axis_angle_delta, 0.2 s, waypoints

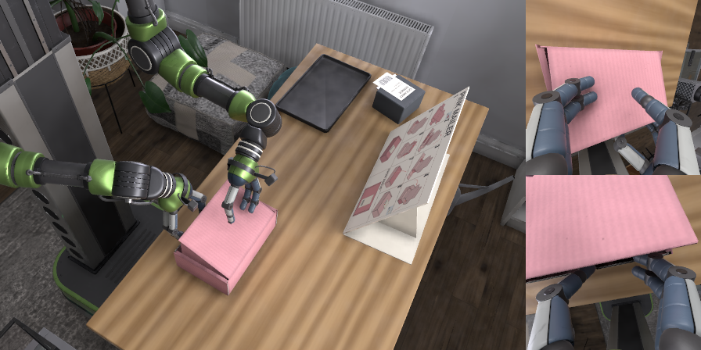R 393 -44 885, 35 -1 -94, -15 -99 -4, 52, tips 0 -35 146, 12 35 146, -12 34 146. L 490 25 933, 15 -41 -90, -10 -91 39, 50, tips 0 35 145, 12 -34 147, -12 -30 146. Base. Camera 815 -491 1900, -27 53 -80, 87 50 3

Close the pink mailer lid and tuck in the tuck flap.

right position: 0.1 0.0 0.0; rotation: 0.96 -0.20 -0.17 0.2; thumb: 0.0 -0.1 0.0; index: 0.0 0.0 0.0; middle: 0.0 0.1 0.0
left position: -0.3 -0.1 -0.7; rotation: -0.88 0.43 0.19 0.3; gripper: 5.3; thumb: 0.0 0.0 0.0; index: 0.0 0.0 0.0; middle: 0.0 -0.7 0.2
base: 0.0 0.0 0.0
